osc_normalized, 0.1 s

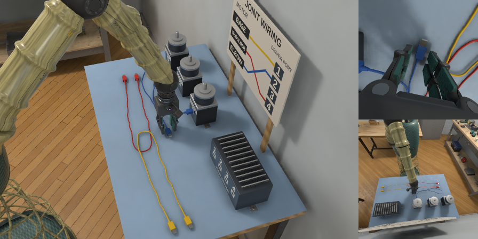R 712 -263 30, 0 -1 -100, -93 37 0, 34. Camera 104 -985 1113, 46 49 -74, 74 -67 1

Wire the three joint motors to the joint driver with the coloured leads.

[0.003, 0.001, -0.013, 0.000, 0.000, 0.001, 0.39]
